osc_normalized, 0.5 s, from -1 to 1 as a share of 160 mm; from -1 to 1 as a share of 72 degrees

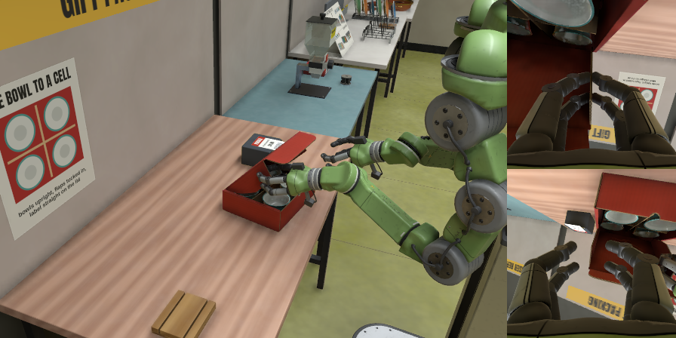R 396 -116 174, 86 -28 -43, 19 95 -24, 42, tips 19 -29 147, 18 29 147, -18 29 147, -18 -29 146. L 539 72 151, 95 -5 -30, 2 100 -10, 0, tips 19 5 146, 18 -7 145, -18 -7 146, -18 6 146. Base. Camera 122 1082 830, 35 -79 -51, -91 -42 3

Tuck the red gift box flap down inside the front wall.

[-0.071, 0.209, 0.259, -0.309, 0.395, 0.224, 0.34, 0.000, 0.000, 0.000, 0.000, 0.000, 0.000, 0.000, 0.000, 0.000, 0.000, 0.000, 0.000, 0.000, 0.000, 0.000, 0.000, 0.000, 0.000, 1.00, 0.000, 0.000, 0.000, 0.000, 0.000, 0.000, 0.000, 0.000, 0.000, 0.000, 0.000, 0.000, 0.000, 0.000, 0.000]
